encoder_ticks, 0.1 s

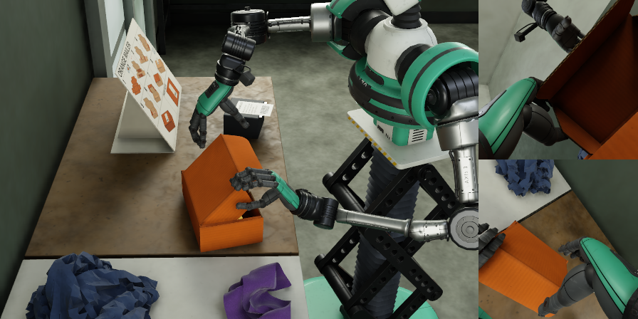R joints 86 26 -73 99 66 -99 69, 471 -22 235, -29 0 -96, 96 -4 -29, 96, tips 15 -12 123, 21 104 125, 4 106 126, -13 106 121, -27 101 104. L joints -1 38 -39 111 -115 -45 119, 476 116 152, 99 -7 -14, -12 26 -96, 45, tips 14 -17 124, 21 -79 125, 4 -77 125, -13 -73 122, -27 -75 109. Torso joints 331. Base. Camera 853 1193 1011, -27 -78 -56, -94 33 1
3025,2343,1219,3169,2803,920,2833,96,15,-12,123,21,104,125,4,106,126,-13,106,121,-27,101,104,2040,2477,1599,3310,735,1534,3406,45,14,-17,124,21,-79,125,4,-77,125,-13,-73,122,-27,-75,109,331,0,0,2048

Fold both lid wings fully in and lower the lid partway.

3008,2273,1220,3072,2839,911,2842,96,15,-12,123,21,106,125,4,106,126,-13,106,122,-28,104,102,2040,2477,1598,3311,733,1533,3405,46,15,-16,124,21,-77,125,4,-77,125,-13,-73,122,-27,-75,109,331,0,0,2048
